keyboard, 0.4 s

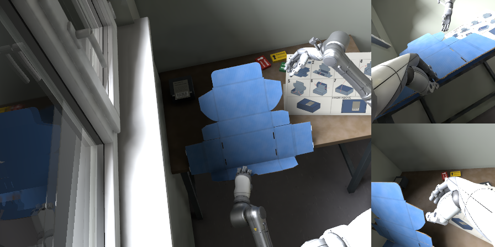R 252 1281 1084, -66 66 -36, -12 38 92, 35, tips 14 25 134, 25 76 135, 6 76 135, -11 77 131. L 41 1576 761, 15 66 74, 0 74 -67, 0, tips 17 -42 134, 26 -56 135, 8 -57 135, -11 -55 131. Base. Camera 2373, -13 82 55, 99 15 0

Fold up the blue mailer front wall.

R> a22 f20 s8 k2
